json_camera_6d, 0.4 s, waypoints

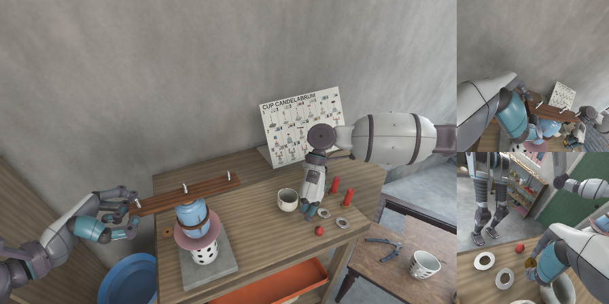R 272 201 690, 10 80 59, -53 54 -65, 12, tips 22 35 153, 24 81 155, 9 54 81. L -198 133 464, 91 5 42, 33 54 -78, 20, tips 25 -30 133, 26 -85 135, 9 -56 79. Camera 652, -10 -80 -59
{"right": {"position": [0.272, 0.201, 0.690], "rotation": [0.845, 0.245, -0.476, -0.526, 0.544, -0.654], "gripper": 0.012, "thumb": [0.022, 0.035, 0.153], "index": [0.024, 0.081, 0.155], "middle": [0.009, 0.054, 0.081]}, "left": {"position": [-0.198, 0.133, 0.464], "rotation": [0.263, -0.841, -0.473, 0.328, 0.539, -0.776], "gripper": 0.020, "thumb": [0.025, -0.030, 0.133], "index": [0.026, -0.085, 0.135], "middle": [0.009, -0.056, 0.079]}}

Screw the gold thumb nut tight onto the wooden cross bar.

{"right": {"position": [0.267, 0.181, 0.671], "rotation": [0.873, 0.213, -0.438, -0.477, 0.557, -0.680], "gripper": 0.000, "thumb": [0.022, 0.045, 0.151], "index": [0.025, 0.070, 0.152], "middle": [0.009, 0.054, 0.079]}, "left": {"position": [-0.198, 0.133, 0.464], "rotation": [0.262, -0.841, -0.473, 0.329, 0.539, -0.776], "gripper": 0.004, "thumb": [0.025, -0.039, 0.130], "index": [0.028, -0.073, 0.131], "middle": [0.009, -0.056, 0.079]}}
